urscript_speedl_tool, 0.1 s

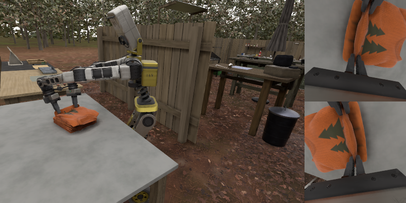R -536 489 1132, 14 96 -26, -82 26 51, 7. L -604 489 1022, 29 96 -1, 82 -25 -51, 7. Base. Camera 1347, 2 35 94, 100 -6 0

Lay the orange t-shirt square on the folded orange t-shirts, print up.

speedl(in_tool([0.001, 0.029, 0.024, 0.00, 0.00, 0.00]), a=5) # right
rq_move(245) # right
speedl(in_tool([-0.003, -0.025, 0.016, 0.00, 0.00, 0.00]), a=5) # left
rq_move(245) # left
set_base([0.000, 0.000, 0.00])
